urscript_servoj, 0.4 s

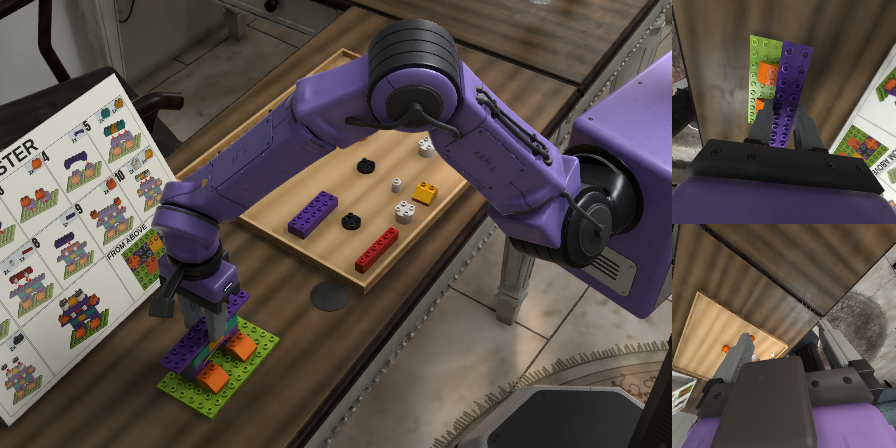R joints 135 30 46 60 91 118 -172, 594 -303 301, 0 0 -100, -52 -85 0, 94. L joints 157 27 -38 102 7 -51 -104, 383 561 82, 1 0 -100, 97 24 1, 31. Torso joints 641. Camera -311 977 1069, 51 -49 -71, -69 -73 0
servoj([2.3481, 0.5288, 0.8012, 1.0402, 1.5820, 2.0564, -2.9995]) # right
rq_move(0) # right
servoj([2.7368, 0.4678, -0.6684, 1.7728, 0.1238, -0.8842, -1.8085]) # left
rq_move(172) # left
set_torso([0.641])

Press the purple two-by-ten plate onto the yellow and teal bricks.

servoj([2.3412, 0.5185, 0.8012, 1.0269, 1.5829, 2.0600, -3.0039]) # right
servoj([2.7083, 0.4839, -0.6548, 1.7705, 0.1150, -0.8559, -1.8124]) # left
rq_move(251) # left
